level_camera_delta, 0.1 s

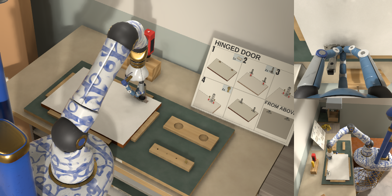R 12 1348 1486, -1 100 0, -47 0 88, 4, tips 0 -10 146, 9 5 146, -9 5 146. Base. Camera 1411, 3 68 73, 100 -4 0

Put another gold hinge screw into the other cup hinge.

R500498500500500500496t500505497i493496496m507496496
